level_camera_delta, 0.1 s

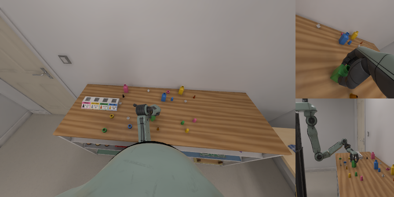R 44 746 434, 0 100 0, 72 0 69, 37, tips 20 26 148, 31 82 150, 8 82 149, -13 50 69. Base. Head 5 50. Camera 818, 0 77 64, 100 0 0

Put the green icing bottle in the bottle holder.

R500496500500500500485t503528492i498487496m499486495r500502499 B500500500 E501500
